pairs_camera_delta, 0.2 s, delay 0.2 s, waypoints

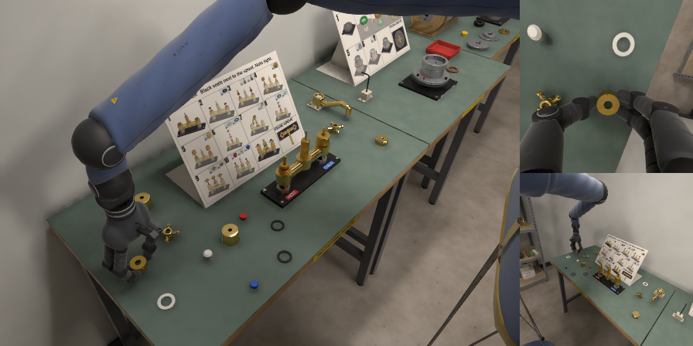R -278 204 944, 0 73 68, -55 57 -61, 28, tips 0 -25 176, 15 25 177, -15 26 178. Camera 844, 0 -73 -69

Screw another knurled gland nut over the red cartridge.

position x=+57 y=-63 z=+2 rotation rx=-0.1 ry=-24.3 rz=-22.7 grip=-15 thumb thumb_x=+0 thumb_y=+13 thumb_z=-5 index index_x=+0 index_y=-9 index_z=-3 middle middle_x=+0 middle_y=-12 middle_z=-4
